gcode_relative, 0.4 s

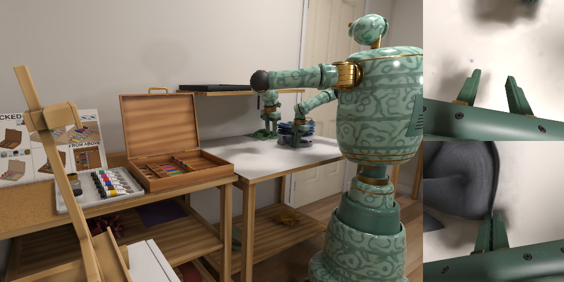R 416 47 27, 3 5 -100, -100 0 -3, 2. L 458 216 116, 7 -20 -98, -100 0 -7, 41. Base. Camera -580 1245 397, 83 -51 -23, -52 -85 0

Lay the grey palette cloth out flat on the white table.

T1 G91 G1 X-13.1 Y-11.9 Z21.7 A6.7 B-4.3 C0.1 S3.5
T2 G91 G1 X6.8 Y-27.9 Z-29.3 A1.4 B0.5 C0.1 S40.5
